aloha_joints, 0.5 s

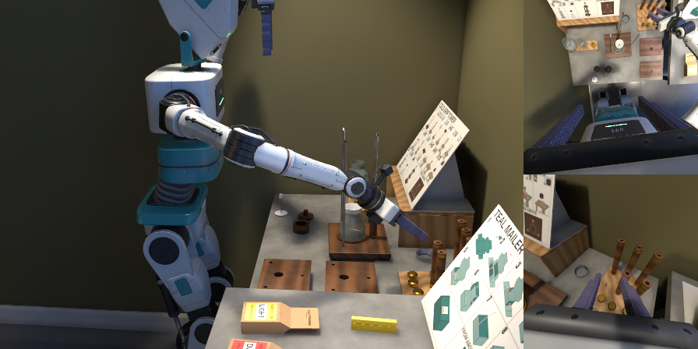R joints 84 51 -110 69 -85 16 1, 715 -343 888, 73 23 -64, 30 -95 0, 46. L joints 156 5 -104 66 -26 111 -115, 303 4 1351, 0 0 -100, 0 -100 0, 128. Torso joints 380. Base. Camera 373 -1701 1555, -6 94 -34, 100 5 -3
[2.726, 0.090, -1.808, 1.158, -0.457, 1.929, -2.001, 1.00, 1.464, 0.882, -1.916, 1.202, -1.485, 0.276, 0.015, 0.36, 0.380, 0.000, 0.000, 0.000]

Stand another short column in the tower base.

[2.726, 0.091, -1.808, 1.159, -0.457, 1.928, -2.001, 1.00, 1.480, 0.848, -1.957, 1.108, -1.550, 0.269, 0.166, 0.36, 0.381, 0.000, 0.000, 0.000]
